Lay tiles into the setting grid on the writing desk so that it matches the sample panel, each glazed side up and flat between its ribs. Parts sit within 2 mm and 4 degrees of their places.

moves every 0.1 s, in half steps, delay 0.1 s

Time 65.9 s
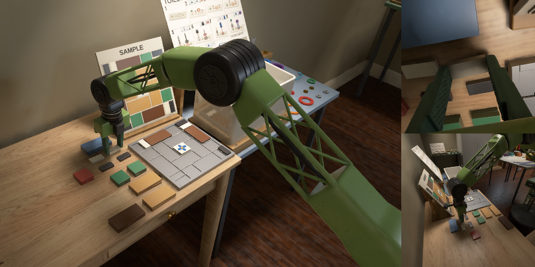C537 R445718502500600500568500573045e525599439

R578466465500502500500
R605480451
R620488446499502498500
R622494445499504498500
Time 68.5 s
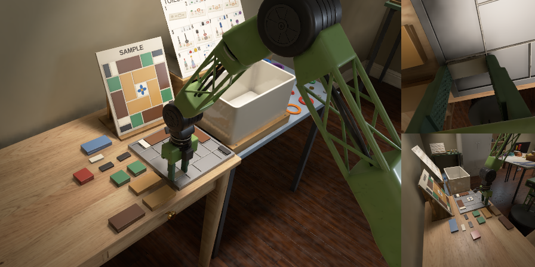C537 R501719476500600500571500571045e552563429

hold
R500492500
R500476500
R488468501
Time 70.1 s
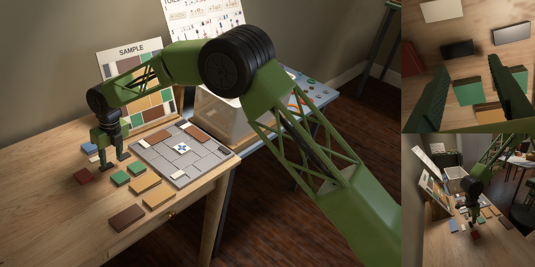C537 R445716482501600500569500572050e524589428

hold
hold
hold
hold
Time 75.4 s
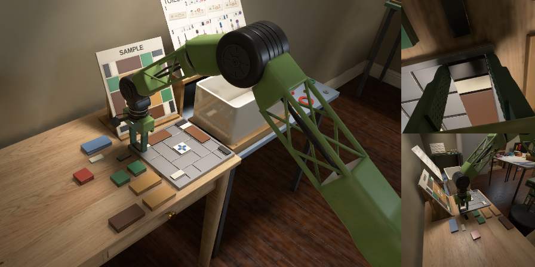C537 R465719507500600500429500571050e535590443

hold
R500490500
R500474500
R496468486
R490476468
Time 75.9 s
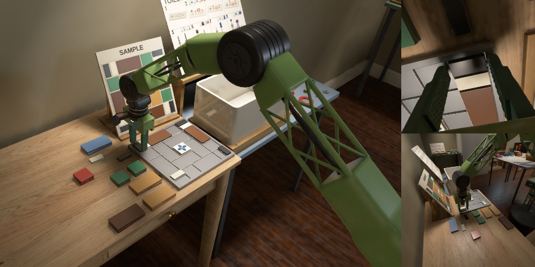C537 R465716507500600500430500571050e536589442

R484486441500498500500
R479490415
R474494400
R473500395
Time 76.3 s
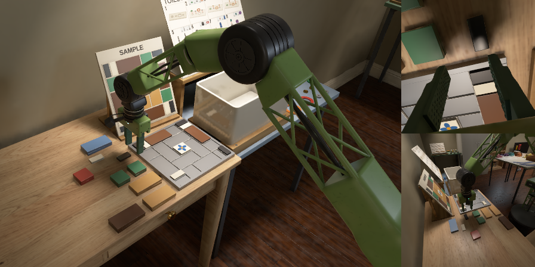C537 R462712495500600500429500570050e535582435

R476506403500498500500
R478512414
R485514438
R491510465
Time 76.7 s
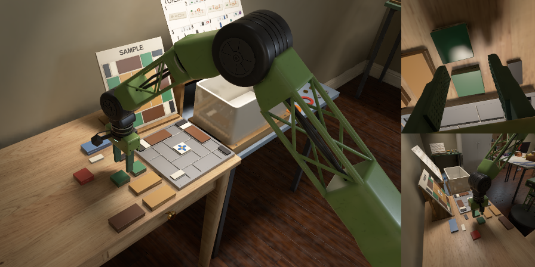C537 R457714474500600500428500570050e531577423

R496508486
hold
hold
hold
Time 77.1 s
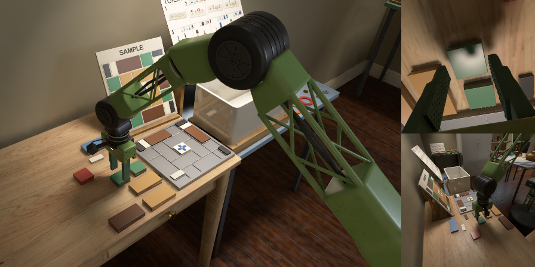C537 R456715469500600500428500570050e529577421

R500512500500498500503
R501522502
R501524502
R502514499
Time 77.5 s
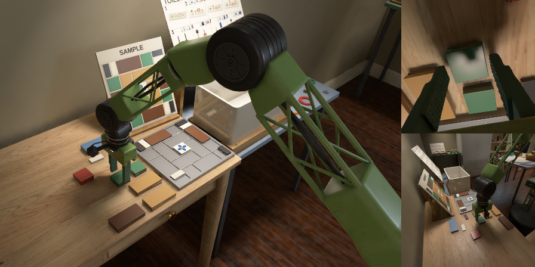C537 R456719469500600500428500569053e528579422

hold
R500502500
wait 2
R500500500500500500482
hold
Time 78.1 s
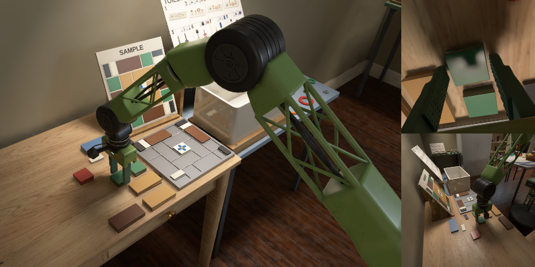C537 R456720469500600500428500569053e528580422

hold
hold
hold
hold
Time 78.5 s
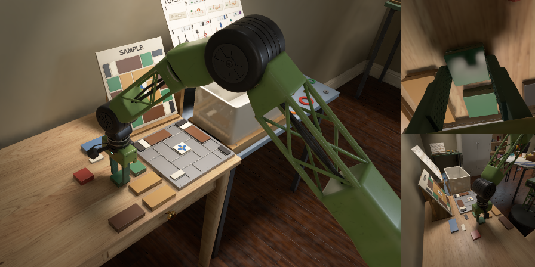C537 R456720469500600500428500569045e528580422

R500498500
R500482500
R502466503
R513460520
R525466544
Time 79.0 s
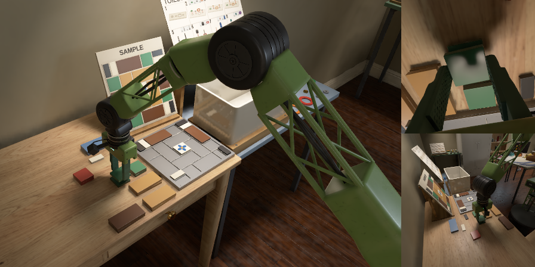C537 R456715470500600500428500569045e529578421

R544476576
R558486601498502501500
R567496614
R567498614
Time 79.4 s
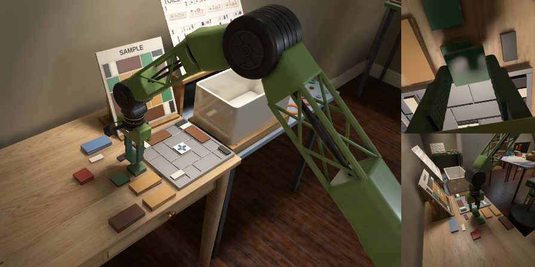C537 R467711488499600499428500570045e536576429

R567500614502500499500
R567500614
R567502614502502499500
R566504612
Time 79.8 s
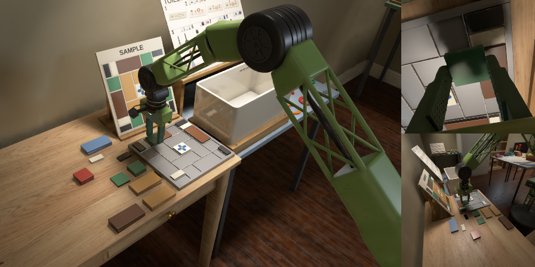C537 R481710512500600499429500570045e545580443

R560512604
R552518588
R533520560
R517516532
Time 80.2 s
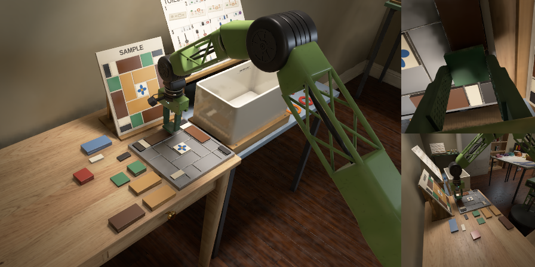C537 R493713533500600500429500570045e553587457

R508508512
hold
hold
R499500498
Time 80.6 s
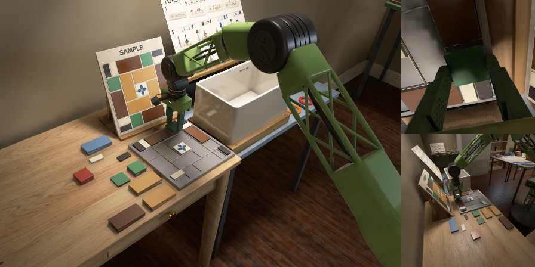C537 R494715536500600500429500570045e554589459

hold
hold
R500510500
R500520500500502500500
R498522501
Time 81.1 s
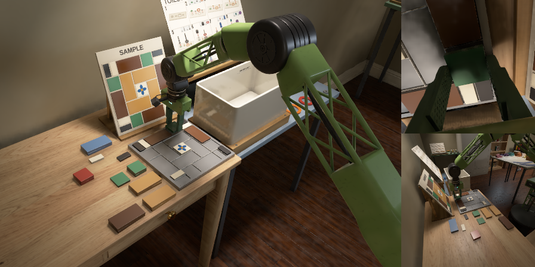C537 R494716536500600500429500571045e554589460

R500512500
R500504500
hold
hold
R500500500500500500510
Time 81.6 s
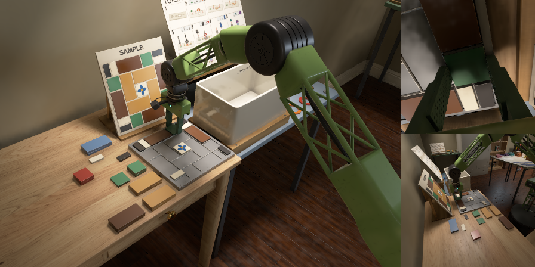C537 R494719536500600500430500571045e553591460

R500500500500500500505
hold
hold
R500492500
